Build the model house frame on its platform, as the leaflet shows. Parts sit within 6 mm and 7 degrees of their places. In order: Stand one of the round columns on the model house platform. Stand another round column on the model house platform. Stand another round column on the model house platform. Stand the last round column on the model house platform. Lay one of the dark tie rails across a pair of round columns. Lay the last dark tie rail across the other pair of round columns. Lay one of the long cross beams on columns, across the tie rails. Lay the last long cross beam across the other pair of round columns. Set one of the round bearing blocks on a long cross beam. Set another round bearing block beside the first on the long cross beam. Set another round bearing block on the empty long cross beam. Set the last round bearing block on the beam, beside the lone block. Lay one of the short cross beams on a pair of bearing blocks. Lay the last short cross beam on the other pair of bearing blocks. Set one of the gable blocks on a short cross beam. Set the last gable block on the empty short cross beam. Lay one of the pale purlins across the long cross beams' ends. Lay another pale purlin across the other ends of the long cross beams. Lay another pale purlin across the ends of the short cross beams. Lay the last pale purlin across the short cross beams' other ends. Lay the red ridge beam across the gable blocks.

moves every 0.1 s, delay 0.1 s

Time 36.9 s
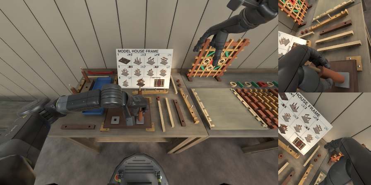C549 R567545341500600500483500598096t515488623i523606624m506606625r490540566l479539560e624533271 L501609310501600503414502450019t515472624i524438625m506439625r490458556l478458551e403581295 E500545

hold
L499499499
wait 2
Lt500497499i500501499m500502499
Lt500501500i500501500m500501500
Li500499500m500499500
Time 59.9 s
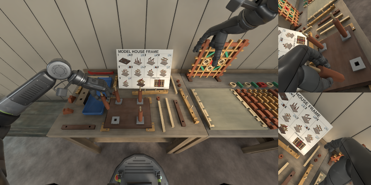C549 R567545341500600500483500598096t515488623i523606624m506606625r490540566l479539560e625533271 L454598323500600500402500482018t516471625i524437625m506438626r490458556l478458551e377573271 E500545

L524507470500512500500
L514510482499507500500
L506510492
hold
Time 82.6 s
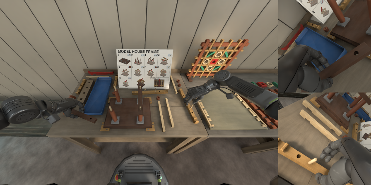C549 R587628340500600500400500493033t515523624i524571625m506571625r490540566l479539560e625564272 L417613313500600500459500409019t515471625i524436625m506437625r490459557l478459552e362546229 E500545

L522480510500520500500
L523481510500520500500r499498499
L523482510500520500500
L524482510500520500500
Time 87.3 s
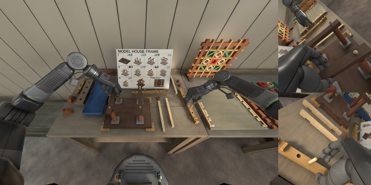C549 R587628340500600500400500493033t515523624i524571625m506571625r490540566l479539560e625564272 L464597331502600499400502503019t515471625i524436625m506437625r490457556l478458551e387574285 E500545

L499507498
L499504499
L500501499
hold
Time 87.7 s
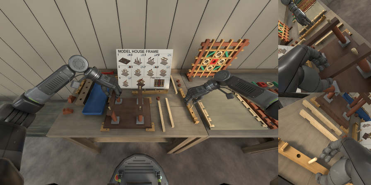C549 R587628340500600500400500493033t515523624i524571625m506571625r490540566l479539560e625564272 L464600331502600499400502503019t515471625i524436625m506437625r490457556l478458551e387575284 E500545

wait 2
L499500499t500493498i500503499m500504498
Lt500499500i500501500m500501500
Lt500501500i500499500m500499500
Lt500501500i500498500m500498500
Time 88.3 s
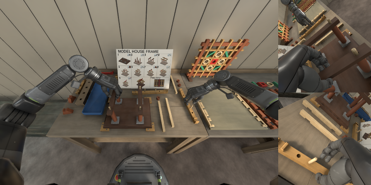C549 R587628340500600500400500493033t515523624i524571625m506571625r490540566l479539560e625564272 L464600331502600499400502503021t515472625i524436625m506436625r490457556l478458551e387575284 E500545

Lt500502500i500497500m500498500
Lt500502500i500497500m500497500
Lt500505500i500495500m500495500r500502504l500501503
Lt500504500
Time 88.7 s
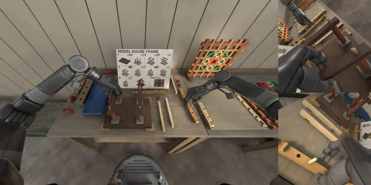C549 R587628340500600500400500493033t515523624i524571625m506571625r490540566l479539560e625564272 L464600331502600499400502503026t515474625i524433625m506433625r490457556l478458551e387575284 E500545

Lm500497500r500502507l501502506
Lr500500504l501501503
L500493499t500500499r500500504l500500503
L500483499l500500502
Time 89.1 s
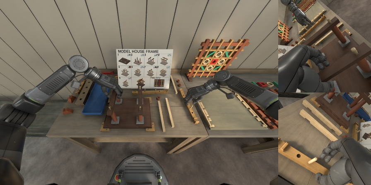C549 R587628340500600500400500493033t515523624i524571625m506571625r490540566l479539560e625564272 L464600331502600499400502503033t515478625i524429625m506430625r490459562l478460556e387575284 E500545

L504477503501497500500r500500502
L512479510500493500500r500500502
L521482519500488500500l501500501
L528484526500483500500r500501501
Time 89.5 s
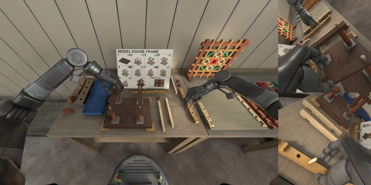C549 R587628340500600500400500493033t515523624i524571625m506571625r490540566l479539560e625564272 L467592334502600499400502497033t515478624i524429625m506430625r490459565l478460558e389573287 E500545

L531485529500480500500e522488522
L530487527500480500500l500501501
L528491525501480500500
L528496524501479500500
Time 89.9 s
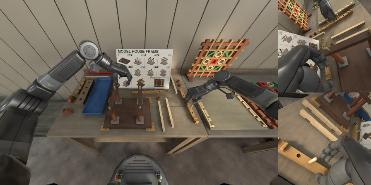C549 R587628340500600500400500493033t515523624i524571625m506571625r490540566l479539560e625564272 L479587345502600499404501472033t515478624i524429625m506430625r490460566l478461559e397568295 E500545

L527501523501479500500
L527505521500479500500
L526508520500479500500
L526510518501480500500
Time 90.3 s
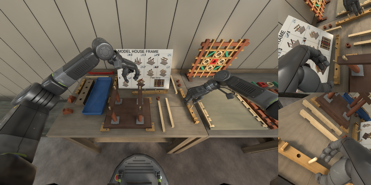C549 R587628340500600500400500493033t515523624i524571625m506571625r490540566l479539560e625564272 L490588354502600499416501446033t515478624i524429625m506430625r490460566l478461560e406567301 E500545

L525512517501479500500
L525513516501479500500
L524515515500479500500
L525516513500480501500
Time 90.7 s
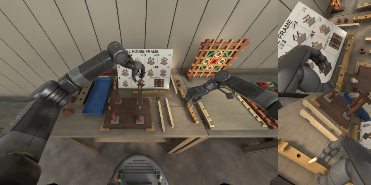C549 R587628339500600500400500493033t515523624i524571625m506571625r490540566l479539560e625564271 L500593361501600500434501424033t515478624i524429625m506430625r490460566l478461560e416568305 E500545

L524519512500480501500
L525521511501479500500
L524523510501479500500
L524524508501479500500
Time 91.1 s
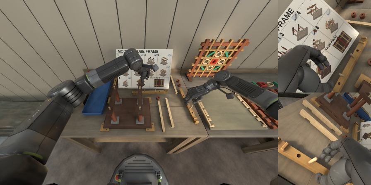C549 R587628339500600500400500493033t515523624i524571625m506571625r490540566l479539560e624564271 L510601366501600500458500409033t515478624i524429625m506430625r490460566l478461560e428570308 E500545

L524526508501480500500
L525530507500480500500e541507500
L526534506500480500500e544506498
L525537505500480500500e546499498
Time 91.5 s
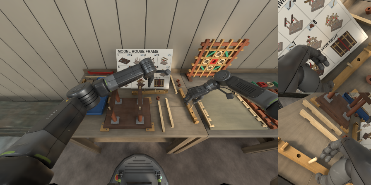C549 R586628339500600500400500493033t515523624i524571625m506571625r490540566l479539560e624564271 L520613370500600500484500401033t515478624i524429625m506430625r490460566l478461560e443573309 E500545

L521537504501483500500e540496496
L512531503501488500500e529497496
L504521501501494500500e517502497
L500511499
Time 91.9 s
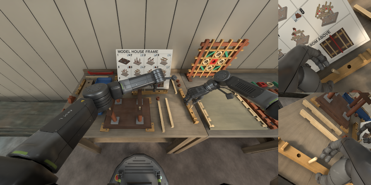C549 R586628340500600500400500493033t515523624i524571625m506571625r490540566l479539560e624564272 L527627372500600500505500400033t515478624i524429625m506430625r490460566l478461560e457573308 E500545

hold
L499499499500500500500
L499498499
hold
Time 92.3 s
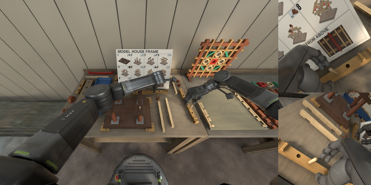C549 R586628340500600500400500493033t515523624i524571625m506571625r490540566l479539560e624564272 L527629372500600500506500400033t515478624i524429625m506430625r490460566l478461560e459574307 E500545

hold
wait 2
L498498499
hold
hold
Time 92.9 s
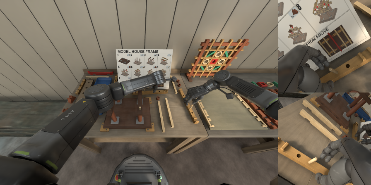C549 R586628340500600500400500493033t515523624i524571625m506571625r490540566l479539560e624564272 L527628372500600500506500400033t515478624i524429625m506430625r490460566l478461560e459574307 E500545

hold
L499502499t500499500i500501500m500501500
L499505499500500499500t500497500
L499510498t500499500
L499513499t500498500i500501500m500501500
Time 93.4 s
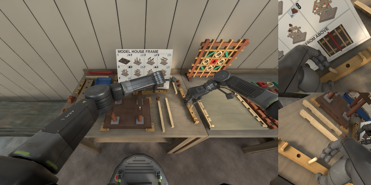C549 R586628340500600500400500493033t515523624i524571625m506571625r490540566l479539560e624564272 L527629372500600500506500400032t515477624i524430625m506430625r490460566l478461560e459574307 E500545

L499515499t501493499i499504499m500504499r500500498l501499498
L500513499t500499500i500501500m500501500r501500500l501500500
L499509499t500502501i500499501m500499501r500500501
L499506499i500498501m500497501l500500501
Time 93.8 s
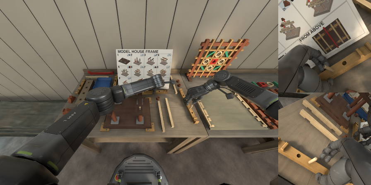C549 R586628340500600500400500493033t515523624i524571625m506571625r490540566l479539560e624564272 L527635372500600500506500400024t516472623i523433625m506433625r490460565l479461559e460577306 E500545

L499503499i500499500
hold
hold
Lt500494500i500505500m500505500
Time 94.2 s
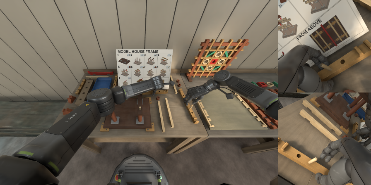C549 R586628340500600500400500493033t515523624i524571625m506571625r490540566l479539560e624564272 L527637372500600500506500400030t515475624i524431625m506430625r490460566l479461560e460578305 E500545

Li500504500
Li500505500m500505500
Lt500494500i500505500m500505500
Lt500494500m500506500
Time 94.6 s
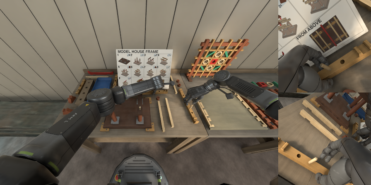C549 R586628340500600500400500493033t515523624i524571625m506571625r490540566l479539560e624564272 L527637372501600500506500400022t515472625i524435625m506435626r490460566l479461560e460578306 E500545

Lt500498500i500505500m500506500
Lt501492497i500502499m500502498r500500499
Lt501485495i499504498m500505497r500500497l500500497
Lt502479493i499506497m499506496l501500497
Li499507498m499508497r500500497
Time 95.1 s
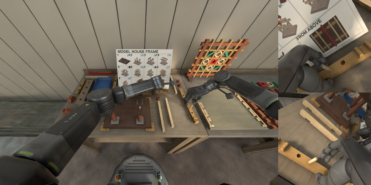C549 R586628340500600500400500493033t515523624i524571625m506571625r490540566l479539560e624564272 L527637372501600500506500400018t515471624i524438625m507438625r490460565l478461559e460578305 E500545

L498495499t502482495i499508498r500500497l501499497
L498487499
L495475498r500500497
L489465494m500509496r500499497l500500498
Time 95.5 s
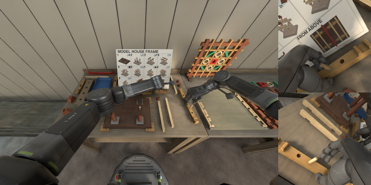C549 R586628340500600500400500493033t515523624i524571625m506571625r490540566l479539560e624564272 L527635372500600500506500400017t515469624i524437625m506437626r490460561l479460555e460577306 E500545

L482458491e474478511
L478452488r500499497l500500498e469473511
L475449487500501500500e468468510
L475449485499502501500e469469507
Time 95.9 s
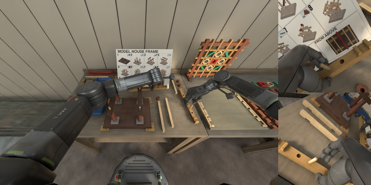C549 R586628339500600500400500493033t515523624i524571625m506571625r490540566l479539560e624564271 L521620369501600501506501400017t515469624i524437625m506437625r490459558l479460553e450570309 E500545

L473449485499502501500r500499499l500499499
L473450483
L472451482500501500500
L471453479500502500500t501483495r499499499l500499499
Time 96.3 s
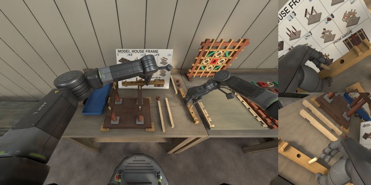C549 R586628339500600500400500493033t515523624i524571625m506571625r490540566l479539560e624564271 L512601363500600500504500400017t515469624i524437625m506437625r490458557l478459552e437559311 E500545

L467458475e468479496
L464464472499502501500
L463474470
L465488471
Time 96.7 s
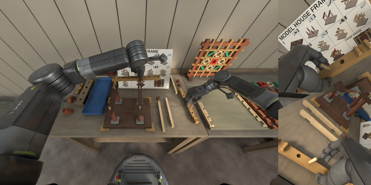C549 R586628339500600500400500493033t515523624i524571625m506571625r490540566l479539560e624564271 L500585354500600501502501400017t515469624i524437625m506437625r490457556l478458551e424552309 E500545

L472502477
L483511486
L493511494
hold
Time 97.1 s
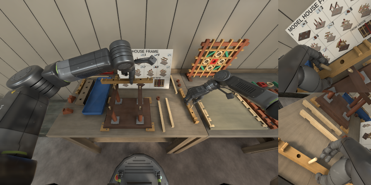C549 R587628340500600500400500493033t515523624i524571625m506571625r490540566l479539560e625564272 L489584346500600500501500400017t515469624i524437625m506437625r489457556l478458551e413553306 E500545

L499501498
hold
hold
L499503499501501500500
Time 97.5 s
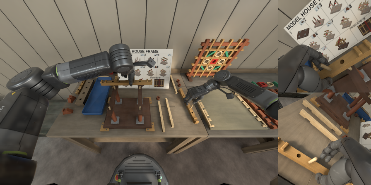C549 R587628339500600500400500493033t515523624i524571625m506571625r490540566l479539560e625564271 L489586345499600500501500400017t515469624i524437625m506437625r489457556l478458551e412554306 E500545

L499507499503501501500
L499509498
L499507499
L499507499
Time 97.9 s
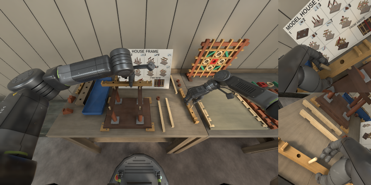C549 R587628339500600500400500493033t515523624i524571625m506571625r490540566l479539560e625564271 L489588345499600502500502400017t515469624i524437625m506437625r489457556l478458551e412555305 E500545

L499507499
L499506499
L499504499
L499502499
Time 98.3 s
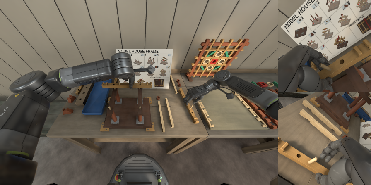C549 R587628340500600500400500493033t515523624i524571625m506571625r490540566l479539560e625564272 L489591345499600502500502400017t515469624i524437625m506437625r489457556l478458551e412557305 E500545

hold
hold
hold
L499502499500500501500
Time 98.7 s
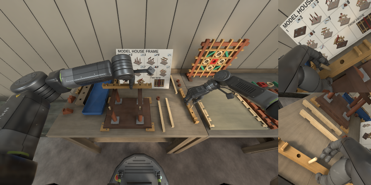C549 R587628340500600500400500493033t515523624i524571625m506571625r490540566l479539560e625564272 L489592345499600502500502400017t515469624i524437625m506437625r489457556l478458551e412558305 E500545

L499505499
L499507499500500501500e501500500
L499506499
L499503499
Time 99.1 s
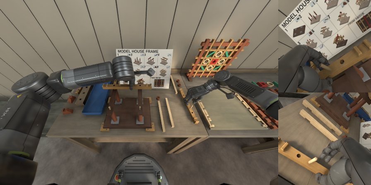C549 R587628340500600500400500493033t515523624i524571625m506571625r490540566l479539560e625564272 L489594345498600502500502400017t515469624i524437625m506437625r489457556l478458551e412558305 E500545

L499501499
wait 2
L499499499t501491498i499504499m500504498
Lt501500500i500501500m500501500
Lt500501500i500499500m500499500
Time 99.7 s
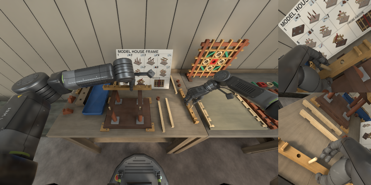C549 R587628340500600500400500493033t515523624i524571625m506571625r490540566l479539560e625564272 L489596345497600502500502400018t515470625i524437625m507437625r489457556l478458551e412558305 E500545

Lt500501500i500498500m500498500
Lt500501500i500497500m500498500
Lt500502500i500497500m500497500
Lt500508500i500492500m500492500r500500503l501501503
Lr500501504l500501503
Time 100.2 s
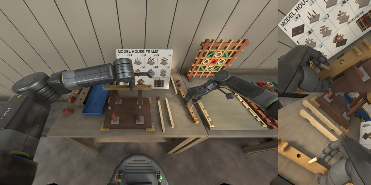C549 R587628340500600500400500493033t515523624i524571625m506571625r490540566l479539560e625564272 L489596345497600502500502400023t515472625i524434626m507434626r489457556l478458551e412558305 E500545

Lr500502507l501502506
Ll500501503
Lr500500504l500500503
Lr500500502l500500502
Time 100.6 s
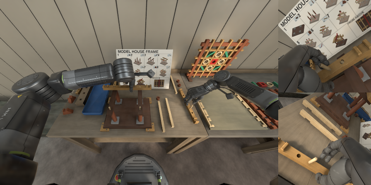C549 R587628340500600500400500493033t515523624i524571625m506571625r490540566l479539560e625564272 L489596345497600502500502400037t515479625i524427626m507427626r490459562l478460556e412558305 E500545

Lr500500502
hold
L499493499r500500502l501500501
L499483499500501500500
L495473504500503500500
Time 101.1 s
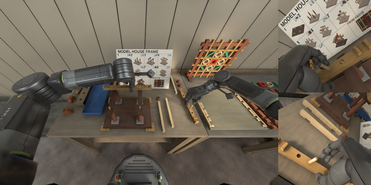C549 R587628340500600500400500493033t515523624i524571625m506571625r490540566l479539560e624564272 L489595345497600502500502400038t515480625i524427626m507427626r490459565l478460558e412558305 E500545

L489470511500507500500l500501501
L480472520500512500500
L473476527500516500500
L469487529499518499500
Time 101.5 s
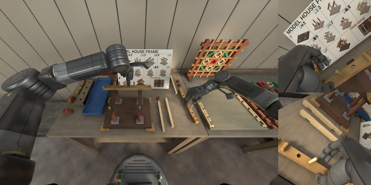C549 R587628340500600500400500493033t515523624i524571625m506571625r490540566l479539560e624564272 L485585349497600502491502400038t515480625i524427626m507427626r490459566l478461559e408553304 E500545

L469502528499519499500
L470516523500520500500l501500500
L472525519500520500500
L473530513500520500500e480513485
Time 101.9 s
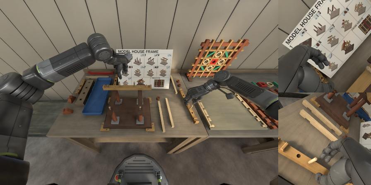C549 R587628340500600500400500493033t515523624i524571625m506571625r490540566l479539560e625564272 L474585361498600502467501406038t515480625i524427626m507427626r490459566l478461560e399555299 E500545

L473533509500520499500e482515485
L474535506500521499500e485516486
L476536504499521499500
L477538504500521500500
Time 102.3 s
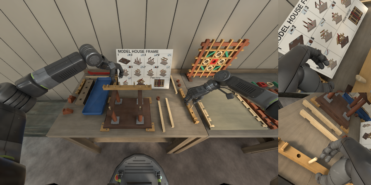C549 R587628340500600500400500493033t515523624i524571625m506571625r490540566l479539560e625564272 L464597365499600501442501418038t515480625i524427626m507427626r490459566l479461560e392561293 E500545

L477540504500521500500
L477543505500520500500
L477545505499519500500
L481543504500515500500
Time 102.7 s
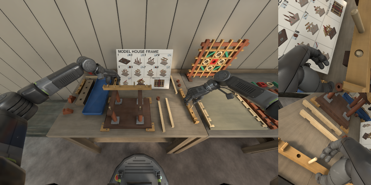C549 R587628340500600500400500493033t515523624i524571625m506571625r490540566l479539560e625564272 L455613367500600500422500437038t515480625i524427626m507427626r490459566l479461560e391568290 E500545

L489534502500510500500
L495521500
L498509499
hold
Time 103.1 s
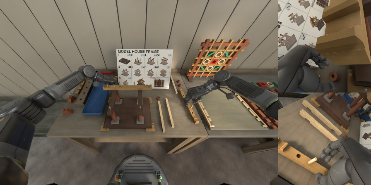C549 R587628340500600500400500493033t515523624i524571625m506571625r490540566l479539560e625564271 L450627368500600500414500450038t515480625i524427626m507427626r490459566l479461560e393575290 E500545

hold
hold
R499506498 L500499500
R498513498
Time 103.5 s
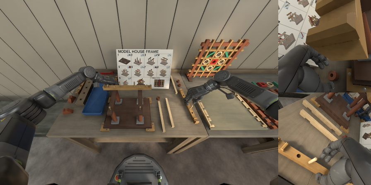C549 R587628340500600500400500493033t515523624i524571625m506571625r490540566l479539560e625564272 L450628368500600500414500450038t515480625i524427626m507427626r490459566l479461560e393575290 E500545

R498518498
R499517498
R500513499
R500509499
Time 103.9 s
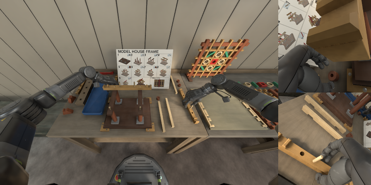C549 R586635339500600500400500493033t515523624i524571625m506571625r490540566l479539560e624567272 L450628369500600500414500450038t515480625i524427626m507427626r490459566l479461560e393575290 E500545

hold
hold
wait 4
R499498498
hold
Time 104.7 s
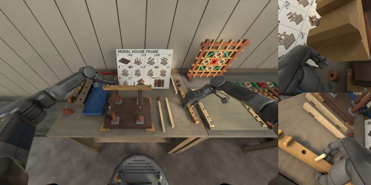C549 R586637339500600500400500493033t515523624i524571625m506571625r490540566l479539560e624568272 L450628369500600500414500450038t515480625i524427626m507427626r490459566l479461560e393575290 E500545

hold
R500499499
hold
Rt500502500i500497500m500497500
Rt500505500i500495500m500495500
Ri500495500m500495500
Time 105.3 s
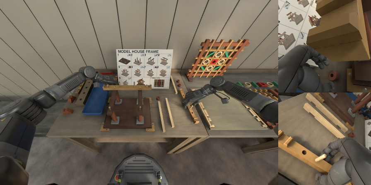C549 R586637339500600500400500493032t515523624i524570625m506570625r490540566l479539560e624568272 L450628369500600500414500450038t515480625i524427626m507427626r490459566l479461560e393575290 E500545

Rt500504500i500495500m500495500
Rt500504500i500495500m500495500
Ri500495500m500495500
Rt500499500i500499500m500497500
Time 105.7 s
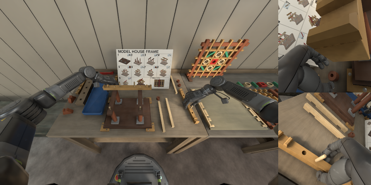C549 R586637339500600500400500493021t515528624i524564626m506564626r490540566l479539560e624568272 L450628369500600500414500450038t515480625i524427626m507427626r490459566l479461560e393575290 E500545

Rt500506499i499497499m500497499
Rt501513496i499495498m499495497r500500497l500500497
Rt502519494i499492497m499493496
R499497499t502517495r500500497
R499490499t501517495i499491498m500492497r500500497l501501498
